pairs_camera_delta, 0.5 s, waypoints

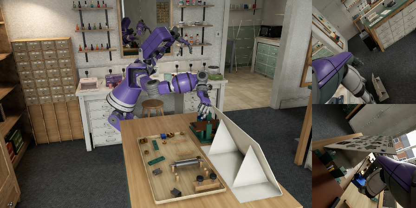R 250 67 1308, -35 91 23, 35 35 -87, 8, tips 15 32 123, 16 65 125, 6 45 63, -10 42 56. L 268 -469 2140, 2 93 38, -97 11 -21, 96, tips 15 12 123, 21 -106 124, 4 -106 125, -13 -107 122. Base. Camera 1580, -2 -93 -37

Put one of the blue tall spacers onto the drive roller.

R: position x=+75 y=+13 z=+15 rotation rx=-0.1 ry=+8.1 rz=+3.1 grip=-8 thumb thumb_x=+5 thumb_y=+38 thumb_z=-21 index index_x=+7 index_y=-39 index_z=-21 middle middle_x=+0 middle_y=+0 middle_z=+0 ring ring_x=+0 ring_y=+0 ring_z=+0 | L: position x=+0 y=+0 z=+0 rotation rx=-0.1 ry=+0.0 rz=+0.0 | base forward=+0 left=+0 turn_left=+0.0
